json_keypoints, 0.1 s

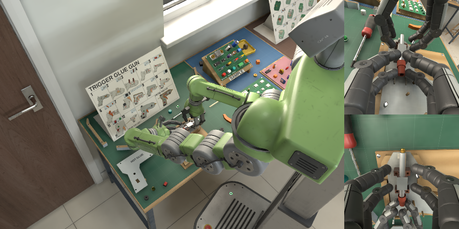R 439 -98 800, 1 4 -100, -97 26 0, 31, tips 18 -24 147, 18 23 147, -18 23 146, -18 -23 146. L 462 -29 800, -34 -85 -40, -94 27 22, 0, tips 18 8 146, 18 -8 146, -18 -13 146, -18 13 147. Base. Camera 14 621 2009, 35 -46 -81, -80 -60 0
{"right": {"points": [437.5, -103.3, 919.5, 463.2, -104.5, 799.6, 414.1, -91.3, 799.7], "thumb": [18.2, -23.5, 146.6], "index": [18.4, 23.4, 146.8], "middle": [-18.4, 23.0, 146.1], "ring": [-18.4, -23.5, 146.4]}, "left": {"points": [503.4, 73.4, 847.7, 452.6, -26.0, 802.4, 471.7, -31.6, 797.9], "thumb": [18.1, 8.1, 145.7], "index": [18.4, -8.3, 145.7], "middle": [-18.4, -12.7, 145.9], "ring": [-18.4, 13.4, 146.5]}, "base": [0.0, 0.0, 0.000]}

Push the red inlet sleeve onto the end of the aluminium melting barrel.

{"right": {"points": [436.4, -103.6, 909.3, 459.5, -103.4, 789.5, 416.7, -91.9, 789.5], "thumb": [18.2, -19.5, 146.6], "index": [18.4, 19.4, 146.8], "middle": [-18.4, 20.0, 146.1], "ring": [-18.4, -20.0, 146.4]}, "left": {"points": [502.9, 72.8, 847.1, 441.7, -23.5, 804.4, 481.4, -35.2, 794.9], "thumb": [18.1, 19.4, 146.8], "index": [18.4, -19.3, 146.8], "middle": [-18.4, -18.4, 147.1], "ring": [-18.4, 18.2, 146.9]}, "base": [-0.1, 0.1, 0.000]}
